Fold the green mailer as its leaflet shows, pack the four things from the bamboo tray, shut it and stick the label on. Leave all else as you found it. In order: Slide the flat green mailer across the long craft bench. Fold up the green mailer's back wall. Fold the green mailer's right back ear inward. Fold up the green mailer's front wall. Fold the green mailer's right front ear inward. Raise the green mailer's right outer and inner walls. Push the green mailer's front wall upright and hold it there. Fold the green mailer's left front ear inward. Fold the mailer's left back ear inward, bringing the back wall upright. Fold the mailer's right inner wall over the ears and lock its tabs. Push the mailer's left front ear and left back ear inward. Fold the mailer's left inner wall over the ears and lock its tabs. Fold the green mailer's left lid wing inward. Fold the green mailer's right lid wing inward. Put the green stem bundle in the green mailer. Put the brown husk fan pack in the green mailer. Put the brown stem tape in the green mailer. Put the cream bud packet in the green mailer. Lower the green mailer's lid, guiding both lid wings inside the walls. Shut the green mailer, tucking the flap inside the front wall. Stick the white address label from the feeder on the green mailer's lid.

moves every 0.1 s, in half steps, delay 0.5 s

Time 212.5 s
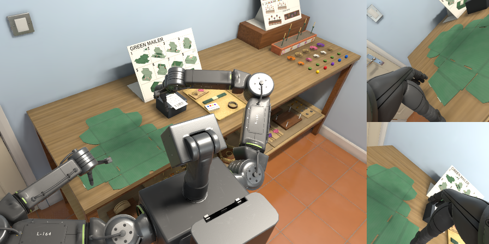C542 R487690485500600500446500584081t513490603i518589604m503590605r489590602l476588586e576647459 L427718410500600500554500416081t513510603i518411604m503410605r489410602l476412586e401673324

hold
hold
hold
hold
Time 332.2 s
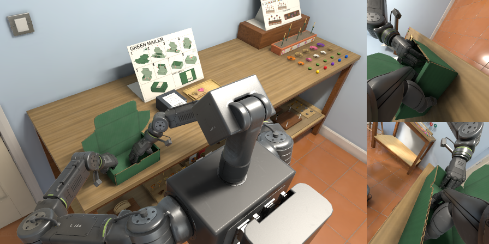C542 R470739450503600502414504450055t513507605i518571606m503576606r490572602l477575592e557668464 L437738435483597519425500434004t512476604i517460605m503460604r489460603l477460592e422680341

R515434493501502498500m499502499e516462510 L511500498496510499500t502469486i498518490m501505498l500501499
R516434491e514460509 L511500500498510499500
R516436491e516462508 L510500502500510500500
R513450494498502499500e515472506 L510502502500508500500t500469486i498519490m500504498r501502499
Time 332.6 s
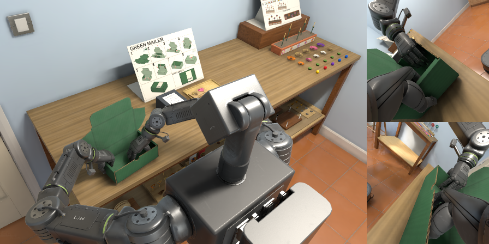C542 R468734452505600503416506447052t513507605i518572606m504570607r490572602l477575592e555666464 L437737436499600502424501435003t513476604i517460605m503460603r489462602l477460592e424679349

R510470497
hold
hold
R501498498 L501500498
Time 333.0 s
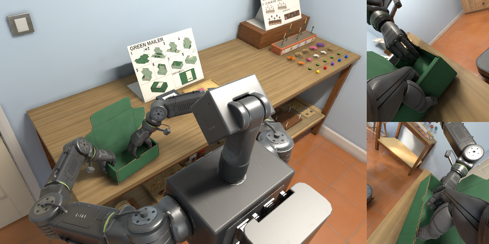C542 R470723450506600504415507447053t513507605i518572606m503572606r490572602l477575592e558659466 L438737436500600501420500440003t514476604i518459605m504461603r489463602l477461591e425679351

hold
hold
hold
Lt499469486i498520489r500501500
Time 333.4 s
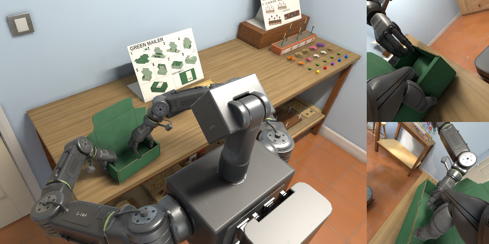C542 R471719450506600503415506448053t513507605i518572606m503572606r490572602l477575592e560657466 L439737436500600501419500441003t514476604i517459605m503461603r490463602l477461591e425679352

R503498497
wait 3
Lt498469486 B500499501
B502491506
B506477514
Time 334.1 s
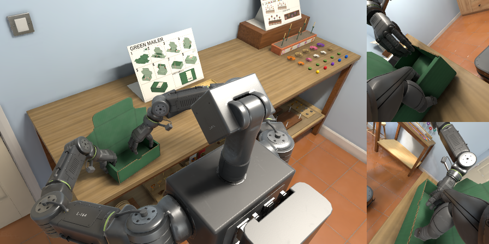C542 R471719450506600503415506448053t513507605i518572606m503572606r490572602l477575592e560657466 L439737436500600501419500441003t513476604i517459605m503461603r490462602l477461591e425679352

B511463523
B514452529
B515446533
B516446534
R499498496502500501500 B515450532
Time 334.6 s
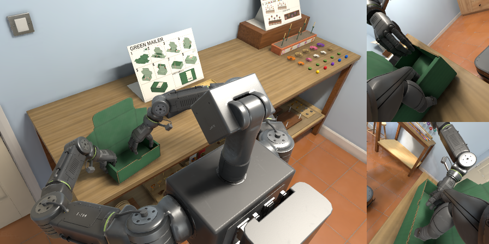C542 R471718450506600503415507447053t513507605i518572606m503572606r490572602l477575592e560657470 L439737436500600501420501440003t513476604i517459605m503460603r489462602l477461591e428679353

Lt499470486m501505497r501503498 B512459526
B508471518
B503486509
Lm500504498
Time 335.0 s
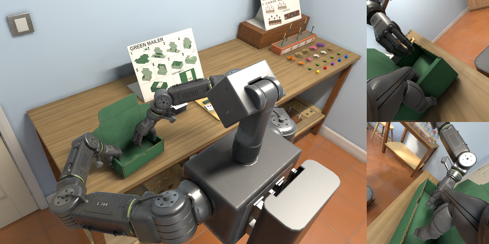C542 R475719463505600503420506440053t513507605i518572606m503572606r490572602l477575592e561657490 L444737445499600501425500433003t512476604i517460605m503460604r489461603l477461591e441679361

hold
hold
hold
hold
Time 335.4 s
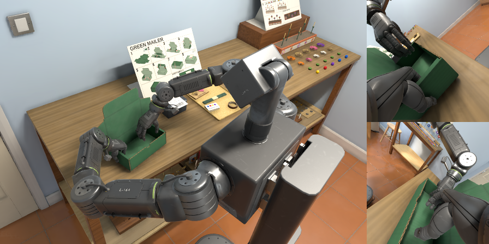C542 R477719471505600504425506435053t513507605i518572606m503572606r490572602l477575592e561657502 L447737452499600501430500428003t512476604i517460605m504460603r489461602l477461591e448679365

hold
R501498496
Li498520488l501500500
hold
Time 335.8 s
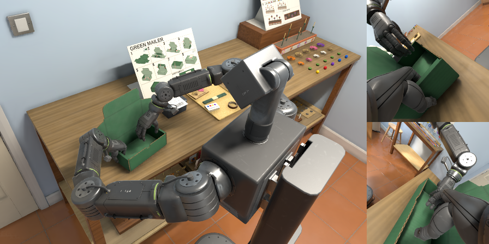C542 R476719470505600504425507434053t513507605i518572606m503572606r490572602l477575592e561657502 L447737450500600501430500428004t512476604i517460605m504460603r489461602l477461591e448679365

hold
R490504503 L503498499
R479512505 Lt502460478i497525484m500507497r501505498
R479534505 L503498499500500500500t503458475i497527482m500508496l501501500
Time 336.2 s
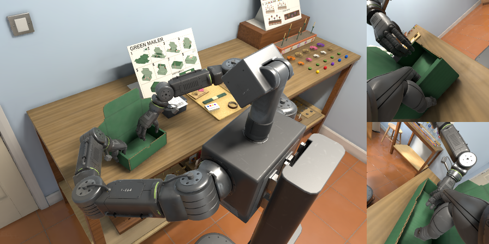C542 R476719470505600504425506434053t513507605i518572606m503572606r490572602l477575592e561657502 L447737451499600501430500428004t512476604i517460605m504460604r489461602l477461591e448679366

R486556503 Lm501509495
R496584501 Lr502506497
R500598500502500501500 Lt502465483i498521487m499505497r502505498
R503588499e485546484 Lt500487497i499508497m500502500r500502499
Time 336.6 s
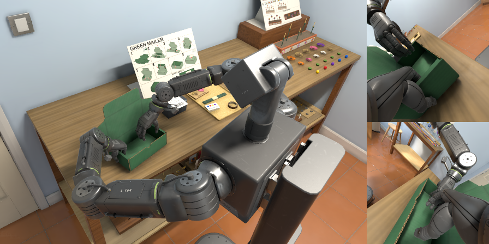C542 R476719470505600504425506434053t513507605i518572606m503572606r490572602l477575592e560657501 L447737451499600501430500428004t511476604i517460605m504460603r489461602l478461591e448679365

R503564499 Lt500501500i500499500m500499500r499499500l500499500
R503536499 L501500498i500499500m500499500r500498500
L501492498500498500500t500501499i500498499m500498499r500498500l499498500
R504514499 L498462495501490496500t500501500i500498500m500498500r500497500l500497500
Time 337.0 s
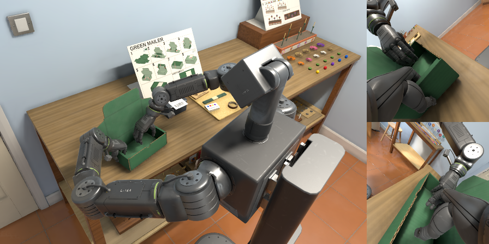C542 R473730471505600504425507434053t513507605i518572606m503572606r490572602l477575592e556665499 L447737451499600501430500428003t511476604i517460605m505460604r489461603l478461592e448679365

Rm501502500 L492430493505480493500t500504499i500492500m501492500r500493500l500493500
L487414489506476489500t501507500i500484500m500486501r499481501l498482501
L484418486506476489500t501510500i500481500m499483501r500480500l500477500
L478436479505480491500t501505501r501487499l500482499
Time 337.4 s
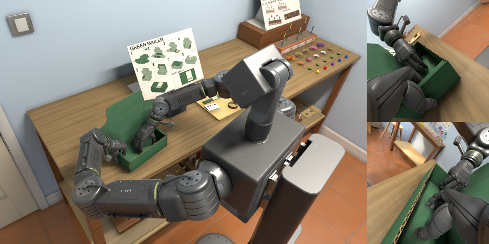C542 R473739471504600504425506434053t513507605i518572605m503571605r490572602l477575592e555668497 L447737451499600501430500428007t511479604i517458605m505459604r488459603l478460591e448680365

Rm500502501 L466452471505482491500t501501500m498492500r501493499
Ri501501500 L452460457505482491500t500498500l500498500e493480450
L438462443505480491500t500498500
L426460435506478489500
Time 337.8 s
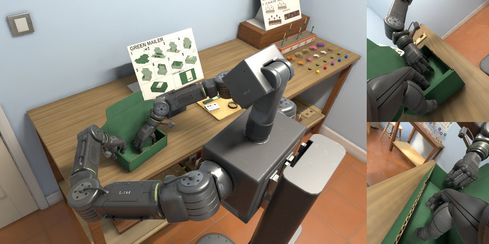C542 R473739471503600504425505434053t513507605i517572605m503572605r490572602l477575592e556669497 L446728450502600503437504422019t511482604i517451605m506451604r488451603l477451592e446677361

Ri501502500 L421462437506476489500
L418472474504476489500
L417484518502478488500
L428492546500482489500
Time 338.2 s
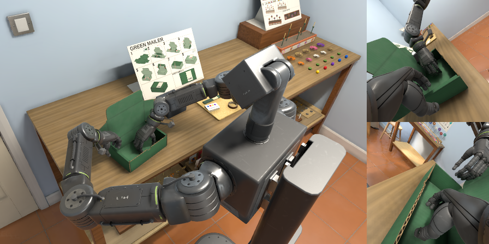C542 R473739471503600503425505434053t513507605i518572605m504572605r490572602l477575592e556669497 L440717444507599507448510415037t512486604i517437605m504437605r489436603l477434591e444672351

Ri501502501m499503502 L443496550497486490500
L471498545495488490500
Ri500503501 L494498538495490490500
Rm499504501 L519500535494492487500
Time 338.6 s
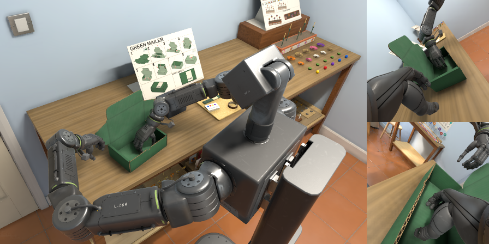C542 R472739471503600504425505434053t513507605i518572605m504572605r490572602l477575592e556669497 L428712436512599512460516410036t512486604i517437605m504437605r489436603l477434592e444671345

L535500528492494486500e501494520
Rm499504501 L543500510496494492500
Ri501503500 L550500493502494501500
L558504475512490507500
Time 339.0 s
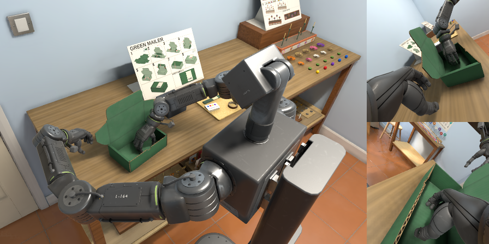C542 R472739471503600504425505434053t513507605i518572605m504572605r490572602l477575592e556669497 L417711443518598512469517406036t512486604i517436605m503437605r489436603l477434592e444671357

L569508468519486511500
L577512475524484511500
L580510491524484509500i501499501
Ri501504500 L575506515526486503500i502498501
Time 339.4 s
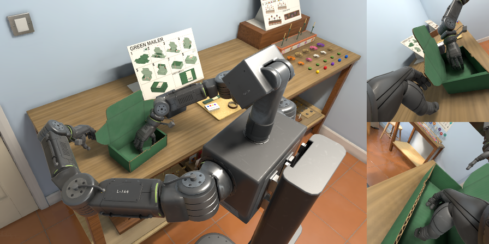C542 R473739471503600503425505434053t513507605i517572606m504572605r490572602l477575592e556669497 L422711448524597510475516405036t512486604i517436605m503437605r489436603l477434592e444670361

L564500528526488499500
Rm498505501 L533492504
L500486466506498500500
L474484437499502502500i501497500e506478449
